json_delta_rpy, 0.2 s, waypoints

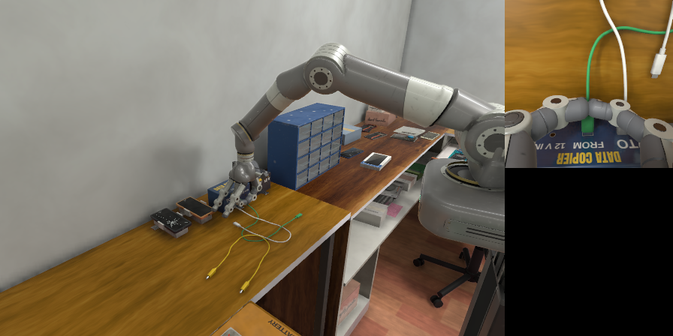R 724 -65 36, -1 4 -100, 29 96 4, 0, tips 0 -11 159, 30 127 155, 0 7 162, -30 126 155. Base. Camera 199 854 661, 43 -80 -41, -88 -47 -1

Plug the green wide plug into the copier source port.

{"arm": {"position": {"x": 5.4, "y": -1.1, "z": 0.9}, "rotation": {"roll": 0.0, "pitch": -0.1, "yaw": 0.1}, "thumb": {"thumb_x": 0.0, "thumb_y": 8.3, "thumb_z": -5.2}, "index": {"index_x": 0.0, "index_y": -0.1, "index_z": 0.1}, "middle": {"middle_x": 0.0, "middle_y": -14.0, "middle_z": -8.2}, "ring": {"ring_x": 0.0, "ring_y": -0.4, "ring_z": 0.4}}, "base": {"forward": -0.1, "left": 0.0, "turn_left": 0.0}}
